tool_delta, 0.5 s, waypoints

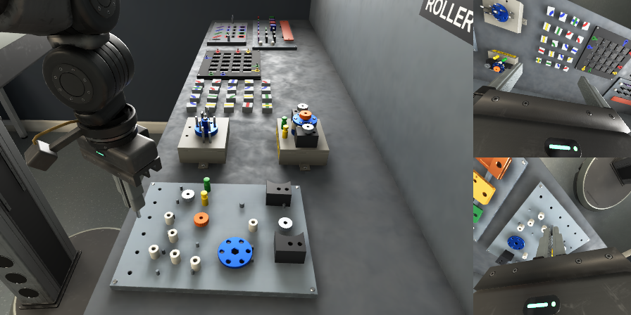R -164 338 328, 0 100 0, -83 0 56, 5. L -14 117 875, 0 100 0, -3 0 100, 110. Base. Camera 449, -1 62 79, 100 2 0

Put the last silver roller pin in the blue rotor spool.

R311560461500500500496 L500500500 B500500500
